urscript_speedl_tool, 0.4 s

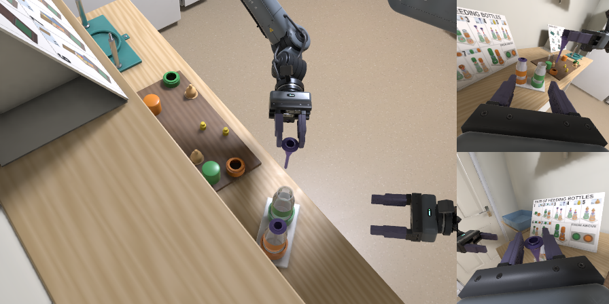R 150 939 641, -4 4 -100, -100 0 4, 39. L 340 1016 495, -96 21 17, 18 0 98, 66. Base. Camera 1197, 1 84 54, 100 -1 0

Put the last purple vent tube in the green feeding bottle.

speedl(in_tool([-0.036, 0.000, 0.128, 0.00, 0.01, 0.00]), a=5) # right
rq_move(155) # right
speedl(in_tool([0.000, 0.000, 0.000, 0.00, 0.00, 0.00]), a=5) # left
rq_move(76) # left
set_base([0.000, 0.000, 0.000])
